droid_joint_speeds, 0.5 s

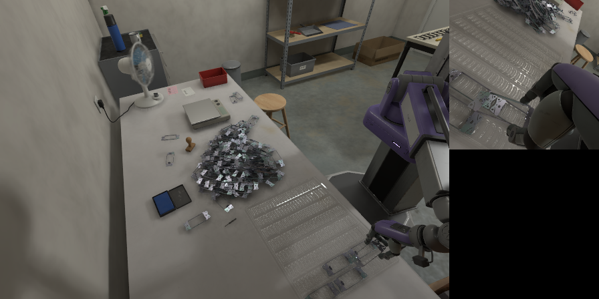R joints -55 87 171 -33 -105 131, 497 438 76, 15 6 -99, 22 -97 -2, 16, tips 15 21 122, 15 70 123, 7 33 78, -8 29 70, -17 31 62. Torso joints 554. Base. Camera 964 645 819, -12 -73 -68, -97 24 -9

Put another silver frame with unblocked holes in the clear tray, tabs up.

[-0.11, -0.04, 0.004, 0.00, -0.06, 0.14, 0.99, 0.000, 0.000, 0.000, 0.000, 0.000, 0.000, 0.000, 0.000, 0.000, 0.000, 0.000, 0.000, 0.000, 0.000, 0.000, 0.000, 0.000, 0.000, 0.000]
